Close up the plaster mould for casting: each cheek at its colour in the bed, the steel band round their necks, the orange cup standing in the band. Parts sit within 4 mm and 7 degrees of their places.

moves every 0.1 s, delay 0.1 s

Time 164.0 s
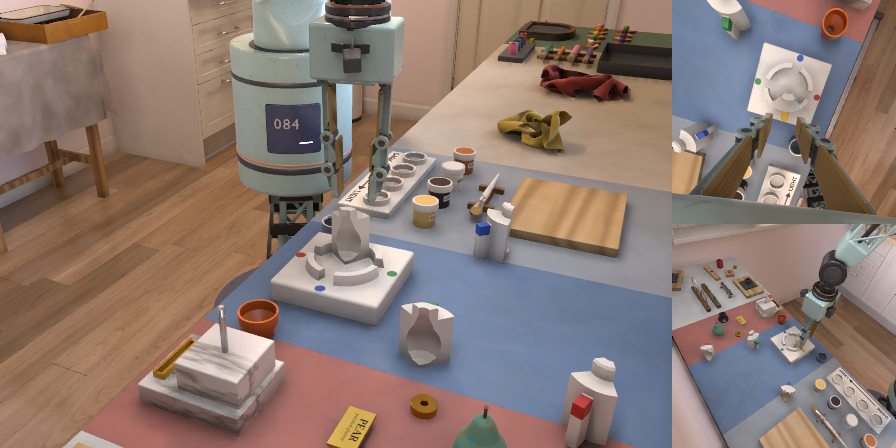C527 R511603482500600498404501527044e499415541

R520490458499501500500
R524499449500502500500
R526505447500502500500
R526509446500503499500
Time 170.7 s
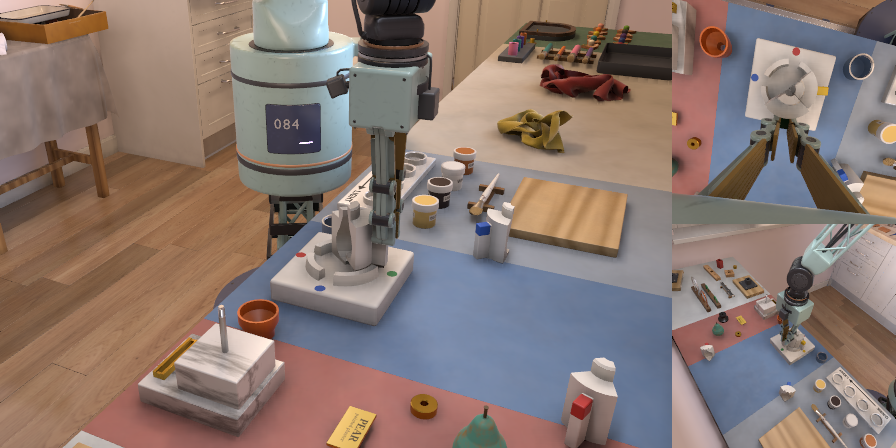C527 R521615463500600500534500594013e506431525

R500506500
R500503500
R500502500
hold
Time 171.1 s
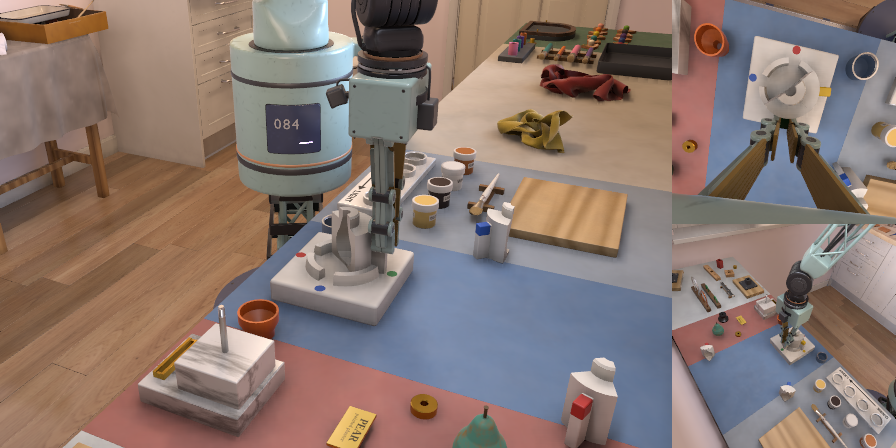C527 R521618463500600500534500594013e506433523

hold
R500500500500500500531
hold
hold
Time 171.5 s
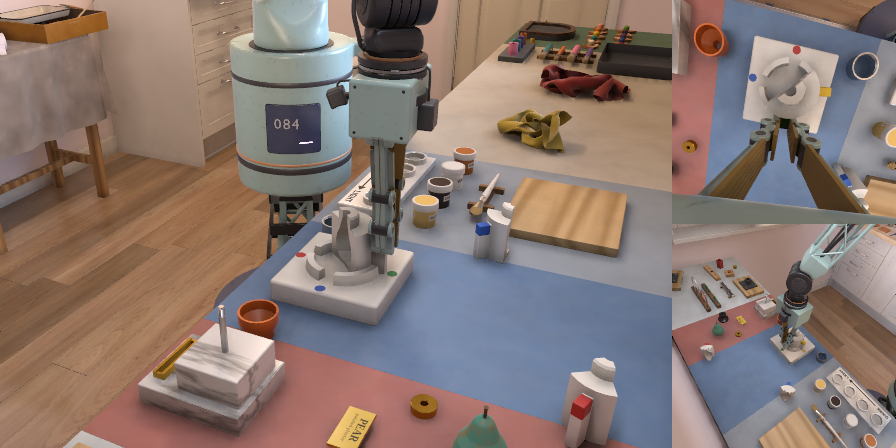C527 R521618463500600500534500594026e506433523

hold
hold
hold
R500497500
R500492500
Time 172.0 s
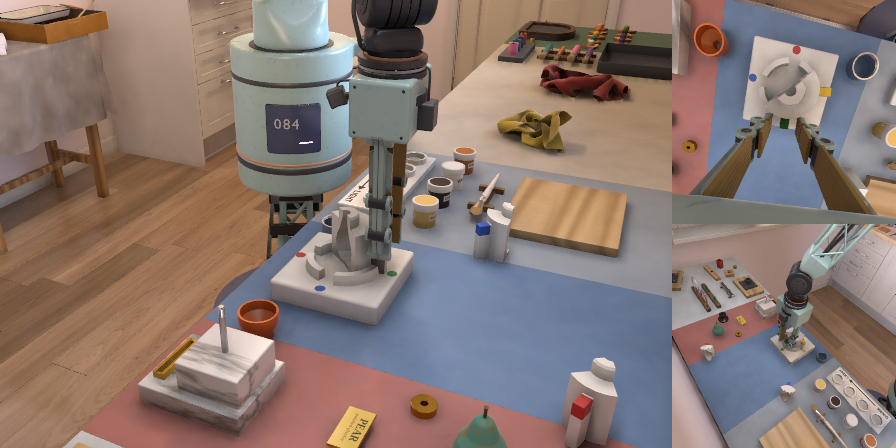C527 R521618463500600500534500594044e506432524

R500485500
R500479500
R501475499
R503473495499501499500
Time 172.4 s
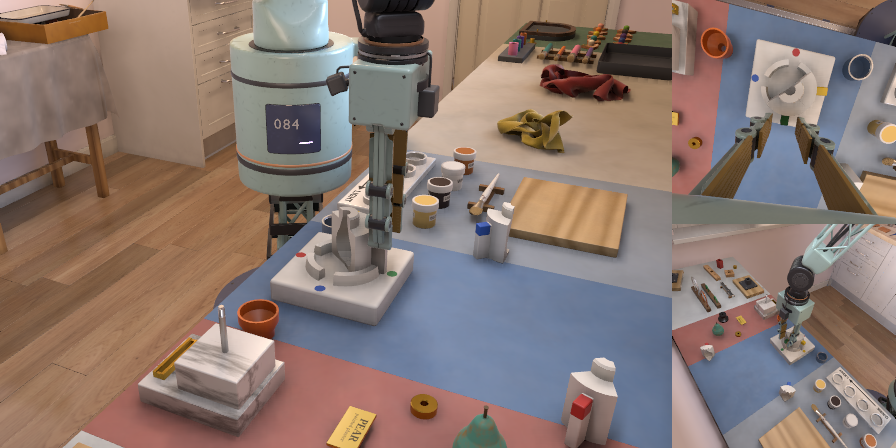C527 R521612463500600500534500594044e505429527

R509478485499506499500
R517487471500516500500
R524496459501525500500
R527502455502533500500
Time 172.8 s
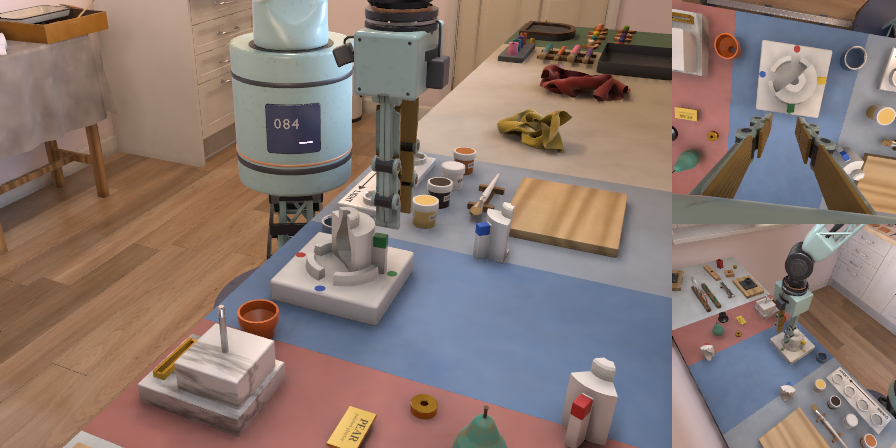C527 R525603457501600498544501590044e506426530

R527504453502537500500
R528507453502538501500
R528506454501539501500
R529507453500539501500
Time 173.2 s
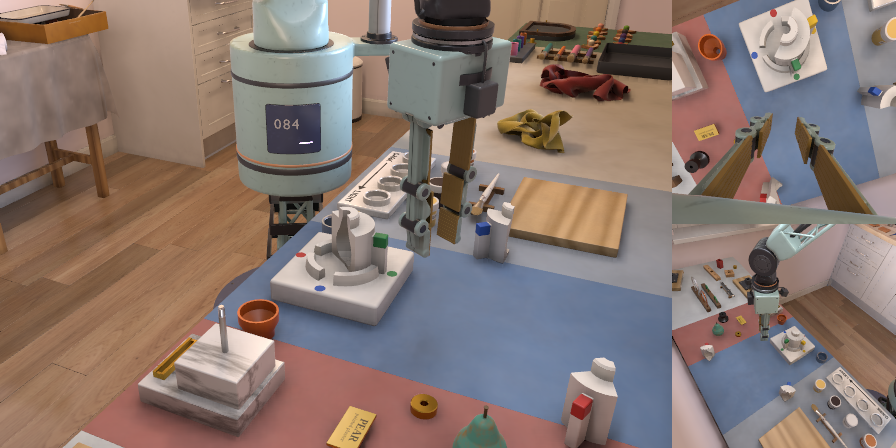C527 R537604435499600504587499550044e514444516

R529507452499540501500
R529508451498540502500
R529508452498540502500
R529508452497540501500
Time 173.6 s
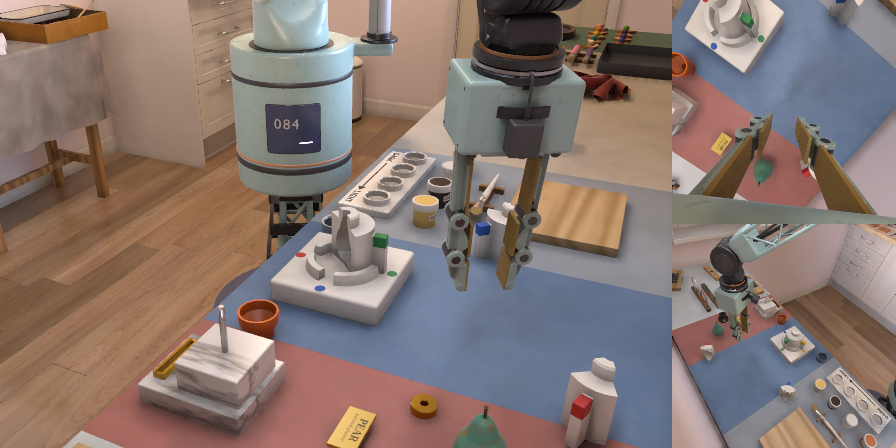C527 R550606415498600507600503493044e522463505

R528508451497540501500
R528507452496537500500
R527508454495533500500
R522506463494523499500
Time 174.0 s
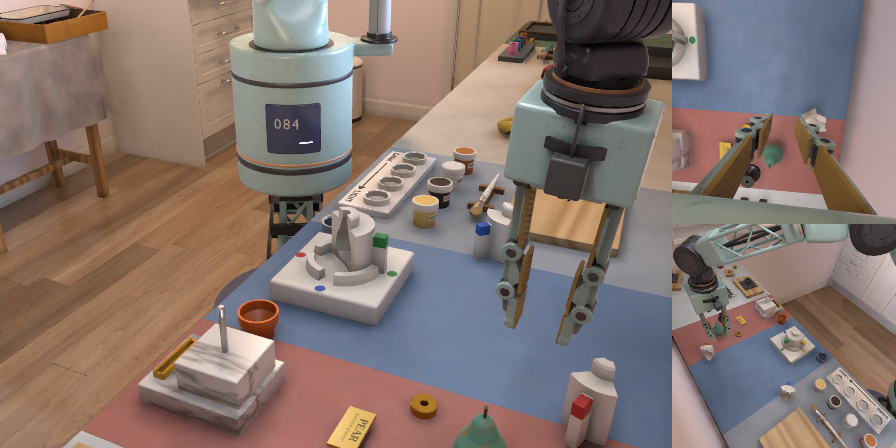C527 R561608395498600506580505441044e528488495

R517506472494511498500
R509503484495504498500
hold
R501501499
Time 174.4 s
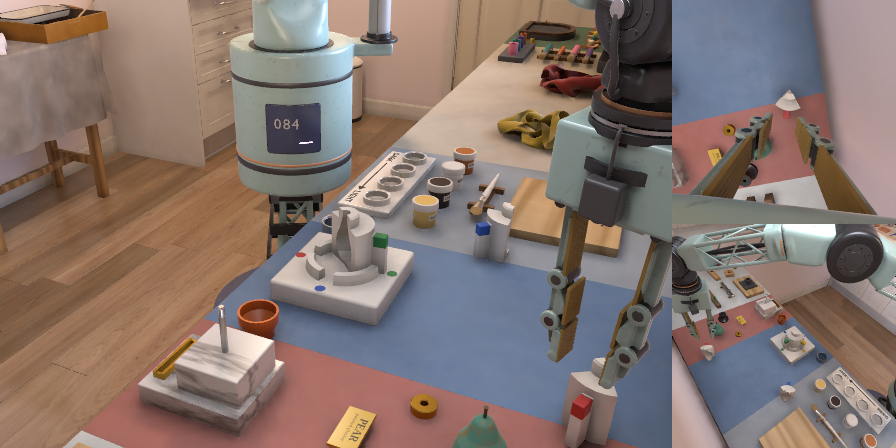C527 R567610386499600502569502428044e530496493

hold
hold
hold
R499507500
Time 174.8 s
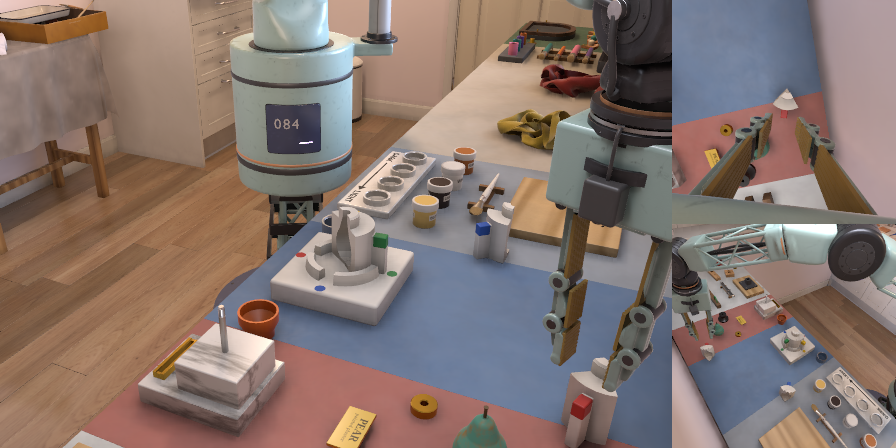C527 R568610386500600500570500428044e529495493

R499515500
R500525500
R500529500
R500528500499500500500
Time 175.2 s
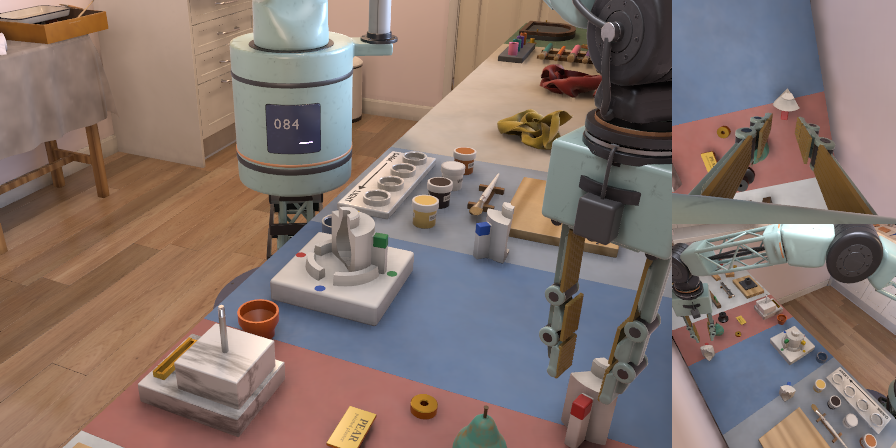C527 R567616386500600500570500428044e530498492

R500523499
R500515500
R500511500
hold
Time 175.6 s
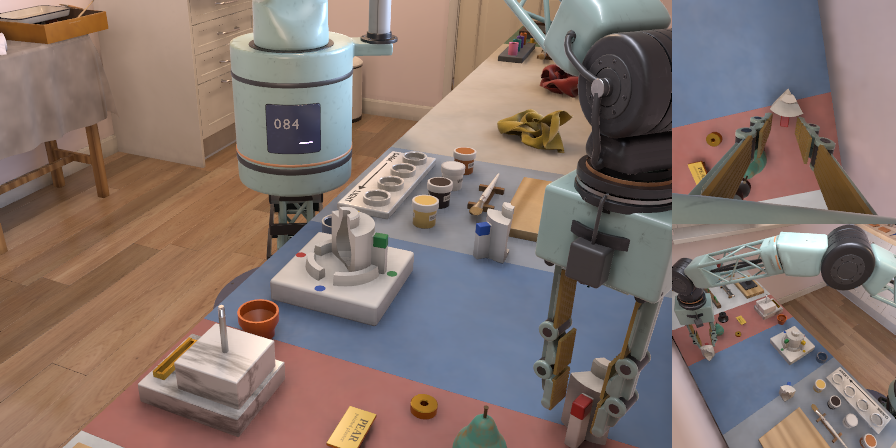C527 R567626386500600500570500428044e530503491

hold
R500500500
R500500500500500500460
R500500500500500500460
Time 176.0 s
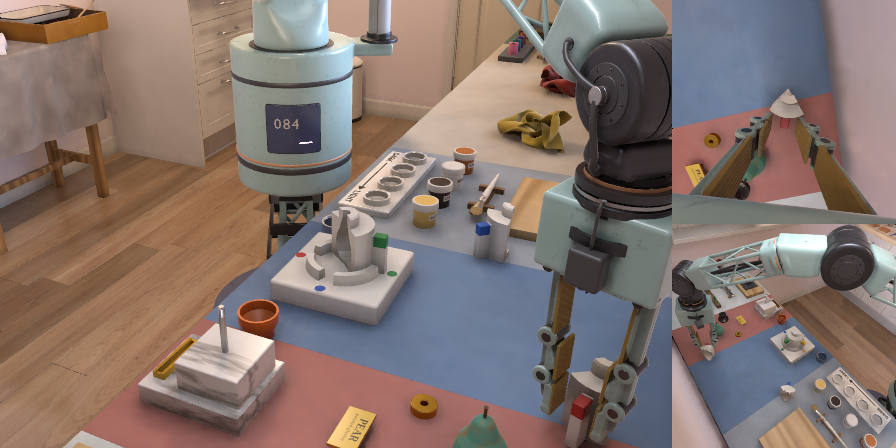C527 R567627386500600500570500428044e530503491

R500500500500500500460
R500500500500500500463
hold
R500500500
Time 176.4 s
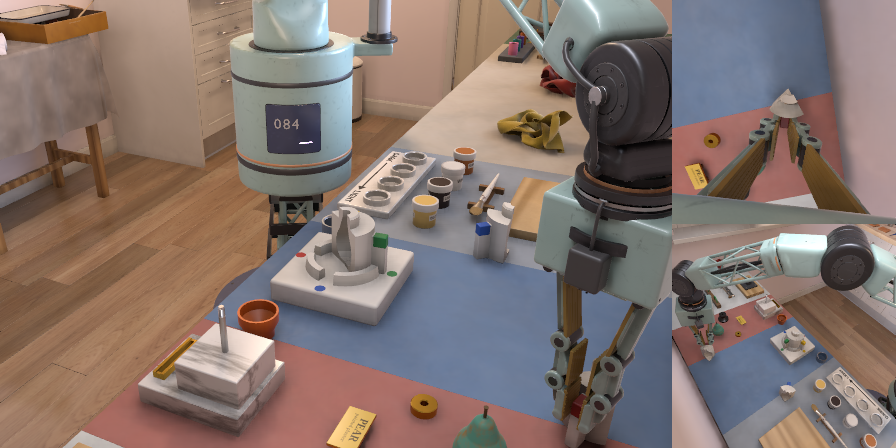C527 R567627386500600500570500428013e530503491

hold
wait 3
R500495500
R500488500
R497477502
